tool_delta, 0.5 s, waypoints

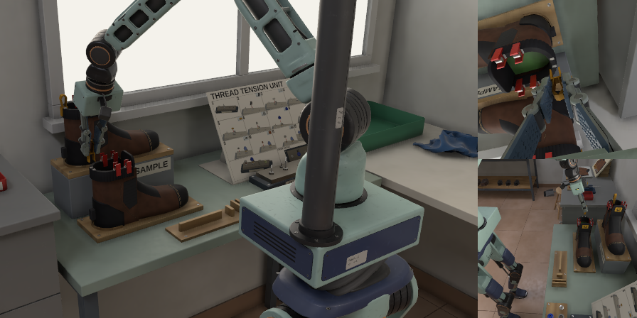R -348 517 1324, -24 93 30, -79 -1 -62, 16. Base. Camera 757, 1 38 93, 100 -3 0

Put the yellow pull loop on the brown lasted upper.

R513498527501502500497 B500500500
